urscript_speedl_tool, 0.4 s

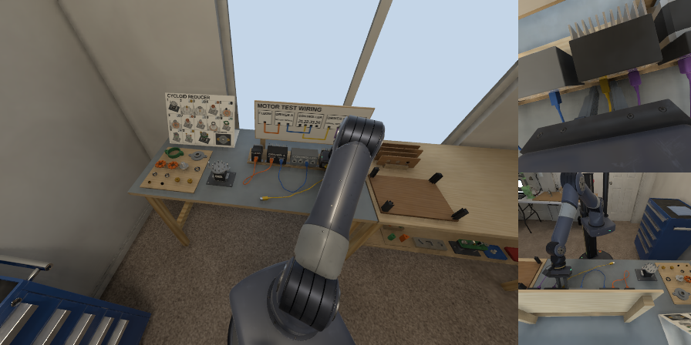R 359 700 693, 5 90 44, 99 0 -11, 25. Base. Camera 762, 0 74 67, 100 0 0

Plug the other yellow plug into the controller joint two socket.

speedl(in_tool([-0.023, -0.037, -0.088, 0.23, 0.02, -0.51]), a=5)
rq_move(198)
set_base([0.000, 0.000, 0.000])
